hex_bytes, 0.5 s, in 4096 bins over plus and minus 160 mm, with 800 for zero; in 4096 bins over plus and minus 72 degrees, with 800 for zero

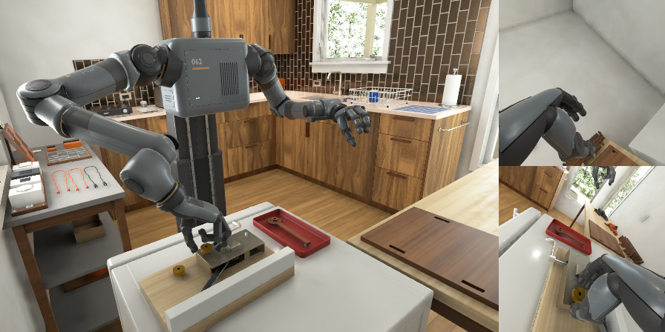R -116 397 593, 0 100 -1, 96 0 27, 36, tips 17 21 124, 26 73 125, 6 73 125, -13 40 66. L 312 227 875, 16 65 -75, -13 76 64, 48, tips 17 -15 124, 26 -79 125, 6 -79 125, -13 -40 66. Camera 482, -1 33 94, 100 4 0

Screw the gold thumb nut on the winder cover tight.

7FC80D81D7FC7FB1909F78008008008008008008008008008008008008007FF801800800800808800800800800800800800800800800800800
